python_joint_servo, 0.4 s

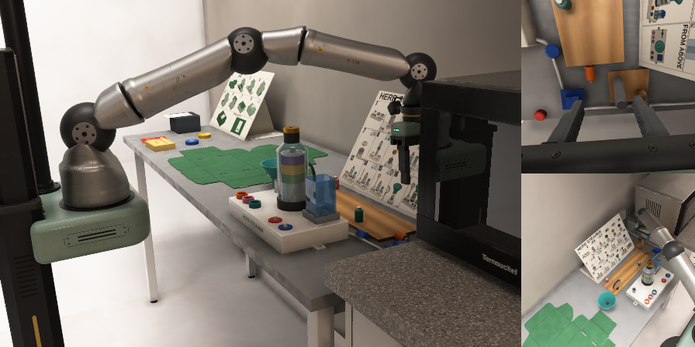R joints 17 62 -26 46 19 73 56, 666 -339 144, -1 -9 -100, 100 -1 -1, 61. Torso joints 541. Base. Camera -117 -1217 491, 40 87 -28, 90 -43 -4
arm.servo_j([0.302, 1.080, -0.452, 0.802, 0.324, 1.283, 0.970])
arm.gripper.move(0.061)
torso.move(0.541)
base.move(0.000, 0.000, 0.000)

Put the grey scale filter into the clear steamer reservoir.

arm.servo_j([0.351, 1.191, -0.447, 0.578, 0.329, 1.370, 1.004])
